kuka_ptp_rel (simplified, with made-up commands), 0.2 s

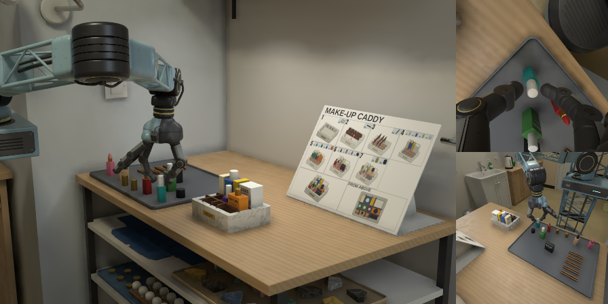R joints 73 79 82 130 -82 76 -85, 517 -103 81, -6 4 -100, -75 66 7, 25, tips 0 -25 175, 30 125 157, 0 23 178, -30 124 157. Torso joints 531. Camera -156 -1680 544, 48 85 -22, 87 -50 -1

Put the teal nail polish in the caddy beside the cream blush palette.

PTP_REL {A1 -0.17, A2 0.13, A3 -0.45, A4 0.01, A5 -0.39, A6 -0.25, A7 0.17}
